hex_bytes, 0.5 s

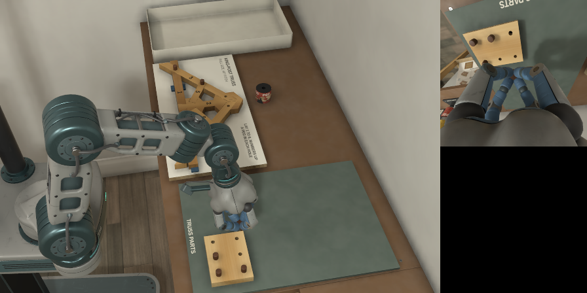R 29 1005 696, 17 99 -1, 73 -11 68, 7, tips 0 -13 157, 13 0 157, 0 13 157, -13 0 157. Base. Camera 1115, -1 73 68, 100 2 0

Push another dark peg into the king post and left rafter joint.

B77AF77714465EC82AFFF800800800800800800800800800800800800800800800
